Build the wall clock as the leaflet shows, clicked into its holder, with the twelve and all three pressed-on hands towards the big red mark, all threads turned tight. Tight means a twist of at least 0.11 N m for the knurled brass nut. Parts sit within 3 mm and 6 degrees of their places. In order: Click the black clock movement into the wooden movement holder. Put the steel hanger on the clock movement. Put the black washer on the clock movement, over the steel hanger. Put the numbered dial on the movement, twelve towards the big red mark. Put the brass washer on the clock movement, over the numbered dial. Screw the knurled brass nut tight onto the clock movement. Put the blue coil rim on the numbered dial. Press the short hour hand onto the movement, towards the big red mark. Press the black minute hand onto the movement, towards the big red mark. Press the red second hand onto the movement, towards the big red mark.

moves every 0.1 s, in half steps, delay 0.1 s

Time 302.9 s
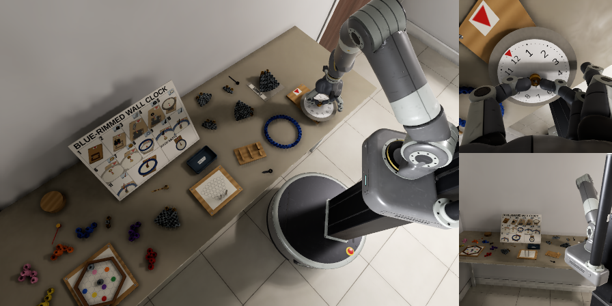C564 R623747440508600498597492478014t500480658i530594676m500518660r470594677e586601387

R498502499501612498500
R498502499500612500500
R498504499499612502500
R498502499500612500500
R498502499498612499500
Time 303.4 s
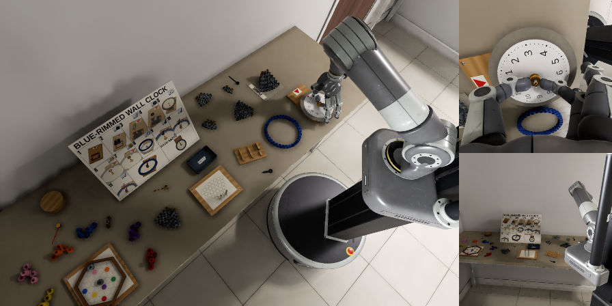C564 R623747440502600492526492404014t500480658i530594676m500518660r470594677e576613385

R498504499500610500500
R498504499500610500500
R498502499499612502500
R498504499499606502500
R498502499500582500500
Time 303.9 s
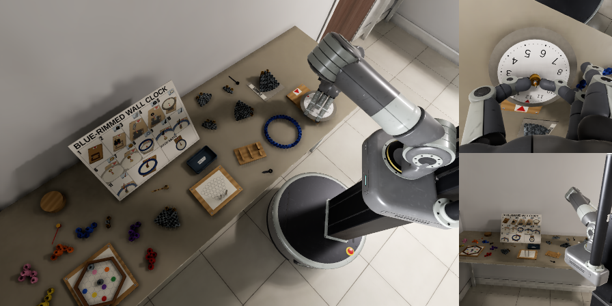C564 R623747440494600494429491430014t500480658i530594676m500518660r470594677e570624384

R498502499500554500500
R498502499500528500500
hold
hold
R498502499499490502500t500504498m500491495
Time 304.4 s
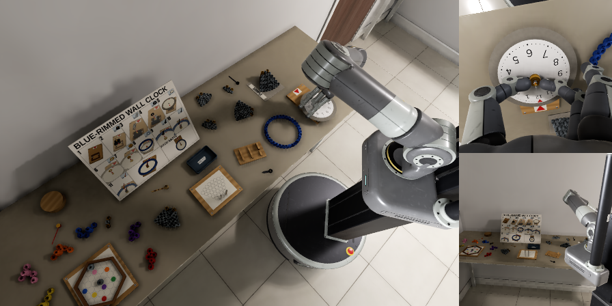C564 R622747440493600496413492451014t500480658i530594676m500517660r470594677e569626382

R497502498499476502500t500501499m500497498
R497502498498440499500t500499500m500501500
R498502499498402499500t500498500m500503500
R498502499500384500500t500498500
R500502500500382500500t500498500
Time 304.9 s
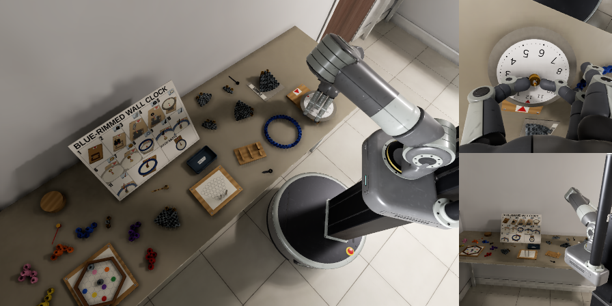C564 R622747440497600492462492408018t500478658i530594676m500519660r470594677e572620384

R500500500500382500500
R500498500500384500500m500501500
R501498498500386500500i500514493r500515492
R501500498500386500500i500520489r500520488
R500500500500384500500i500522486r500521487
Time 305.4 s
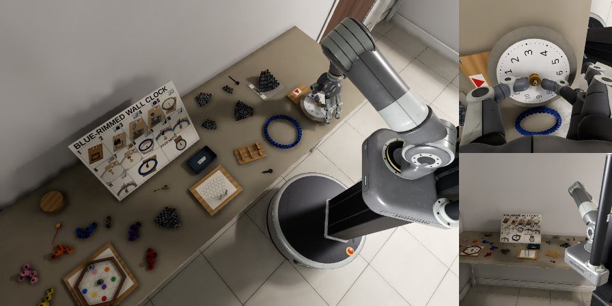C564 R623747440505600494566492426020t500477658i530606671m500521660r470606671e579610386

R500498500500384500500i500516489r500516489
R500498500501386498500t500501500i500511491r500511491
R500500500501386498500i500507495r500506494
R500500500500386500500r500503497
R500500500500386500500i500503497r500503497
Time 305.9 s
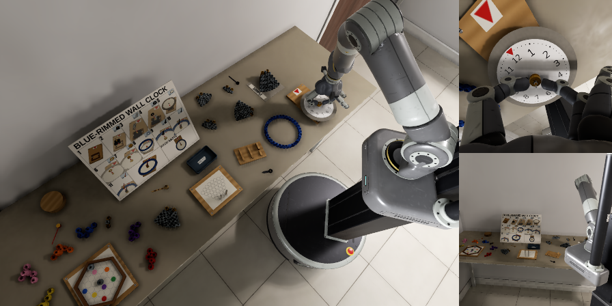C564 R622747440508600503596491527020t500477658i530623659m500521660r470619662e591597389

R501498498500386500500r500503497
R500498500500386500500r500503497
R500498500500386500500r500503497
R502500501500386500500r500507494
R500500500499386502500r500507494
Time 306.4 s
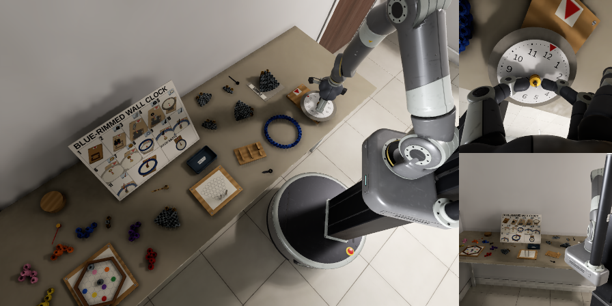C564 R622747441502600509518491598020t500478658i530624657m500521660r470618662e615586398

R500498500497384500500r500507493
R500498500500386500500r500503497
R500500500500386500500
R500500500499386502500r500504496
R500500500499386502500
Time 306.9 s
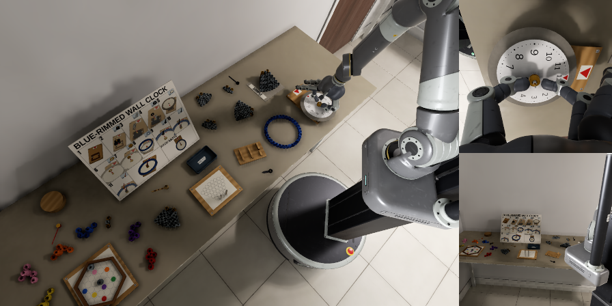C564 R622747440493600505420491559020t500478658i530624657m500521660r470622660e635585405

R503500500500386500500
R501500498498386499500r500503497
R500500500498386499500
R500500500500386500500
R500500500500386500500
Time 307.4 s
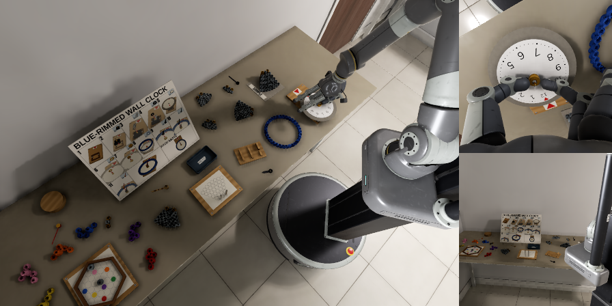C564 R622747440492600496411492454020t500478658i530624657m500521660r470621660e648587409

R501500498500392500500
R500502500500416500500
R500500500500446500500r500503497
R500500500498474499500
hold
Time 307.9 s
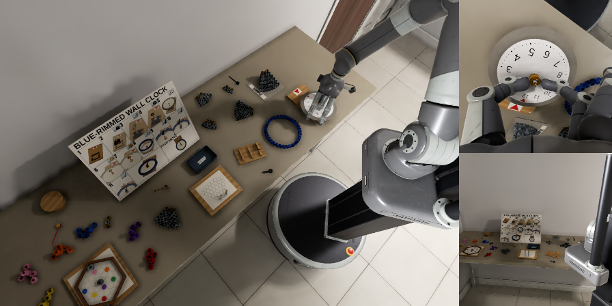C564 R622747440497600492460491409020t500478658i530624657m500521660r470620661e653589411

R498500499500500500500r500503497
hold
R500500500500502500500t500504500m500495500r500505496
R500500500500510500500t500505500
R500500500500526500500m500495500
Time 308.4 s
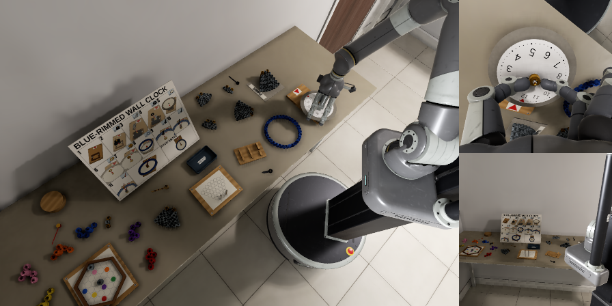C564 R622747440497600492458491410015t500480658i530624657m500518660r470621660e653589411

R500500497500562500500t500499500m500495500
R500500497500598500500t500500499i500499501m500497498r500502498
R500502497500614500500t500503498i500495504m500494497r500499501
R501502498502616501500t500506497i500493506m500493495r500494505
R501500498502614501500i500492506r500491507
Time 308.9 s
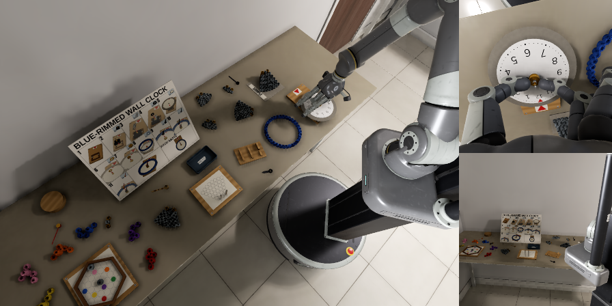C564 R622747440491600499401491485014t500479658i530619661m500516660r470619662e647587408

R501500498500614500500t500507497i500492506m500491495r500491507
R500500497500616500500i500492506r500492506
R498500499500616500500i500492505r500492505
R498500499500616500500t500506497i500492505r500494504
R498500499500614500500i500492505r500495503
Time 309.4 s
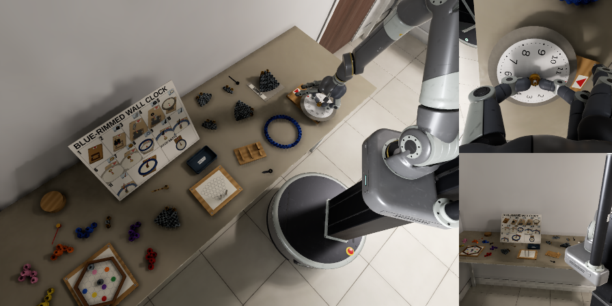C564 R622747441495600507435491575014t500479658i530608669m500516660r470607670e633585404

R498500499500614500500i500492505r500494503
R498500499500616500500i500492505r500496502e420508473
R498500499500616500500i500492504r500496502
R498500499500614500500r500495502
R498500499500614500500
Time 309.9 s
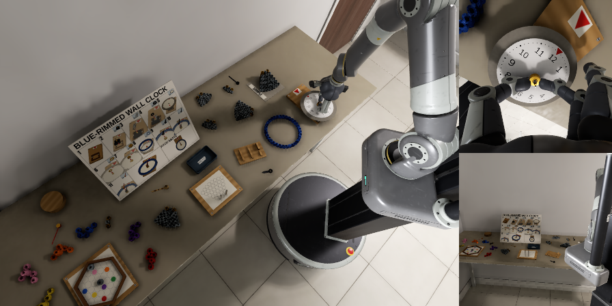C564 R623747440503600507538492592014t500479658i530597675m500516660r470601674e612587397

R498500499501614498500i500497501r500495502
R498500499501614498500r500496502
R497500500501616498500
R497500500500614500500
R498500499500614500500
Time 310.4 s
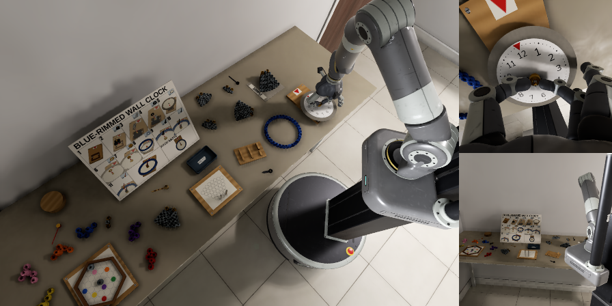C564 R623747440508600500599492507013t500480658i530594676m500517661r470595676e589599388

R500500500500614500500
R500500500500614500500
R500500500500614500500
R500500500498616499500
R500500500498616499500
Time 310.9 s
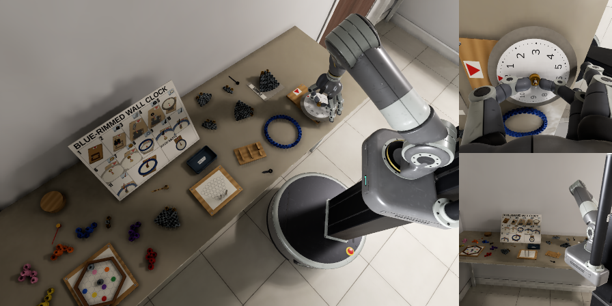C564 R622747440503600491540491409013t500480658i530594676m500516661r470594677e577612385

R500500500501614498500
R500500497501614498500
R500500497500614500500
R498500499500614500500
R500500497500610500500
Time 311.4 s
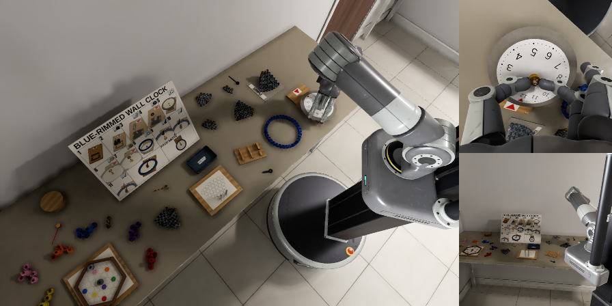C564 R622747440495600493445492417013t500479658i530594676m500516661r470594677e571623383

R500500497499586502500
R500500497499554502500
R500500497500526500500
hold
hold
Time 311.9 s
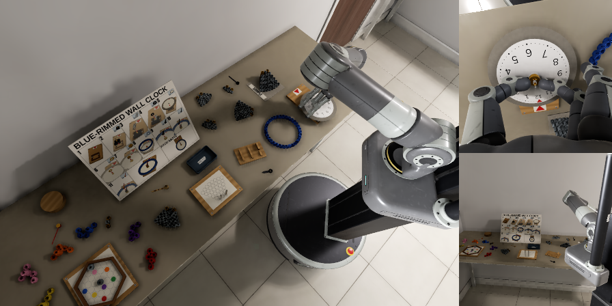C564 R622747440492600496413492451013t500479658i530594676m500516661r470594677e568628382

R500500500500500500500
hold
hold
hold
R500500500500500500500
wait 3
